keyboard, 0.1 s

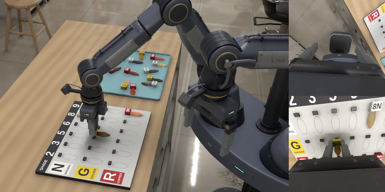R -140 852 957, 0 100 0, 19 0 98, 23. L 163 595 655, 0 100 0, -59 0 81, 110. Camera 1748, 2 59 80, 100 -3 0

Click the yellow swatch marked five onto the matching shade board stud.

R> x23
